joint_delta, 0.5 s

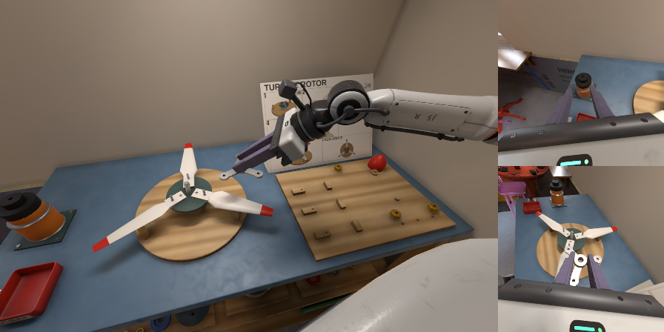R joints 92 79 -92 125 -85 42 -5, 479 -196 174, 49 56 -67, 75 -66 0, 31. L joints 96 69 -85 127 -126 77 68, 542 304 225, 74 9 -67, 12 -99 0, 43. Torso joints 377. Base. Head -28 42. Camera 144 -39 493, 66 -35 -67, -47 -88 0

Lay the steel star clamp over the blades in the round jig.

R505338464411499465488469 L500501500501499499501500 B500500500
